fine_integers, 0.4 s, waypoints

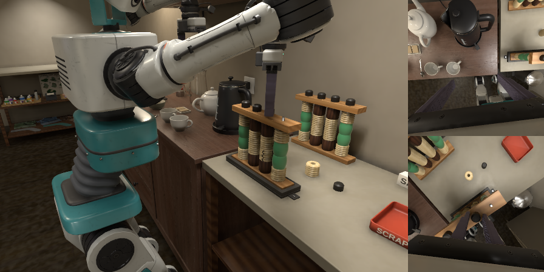R 412 -255 224, 0 0 -100, -76 -65 0, 37. L 400 140 313, 0 0 -100, 0 -100 0, 128. Base. Camera -153 -771 443, 51 78 -37, 83 -56 -2
41180,-25460,22422,28545,-13079,-21,3719,39996,14045,31340,31416,29,-6,12800,0,0,0

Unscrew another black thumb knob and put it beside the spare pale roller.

41145,-25437,22478,27125,-15813,-41,19,39957,14056,31383,31413,25,-1,12800,-18,1,-1
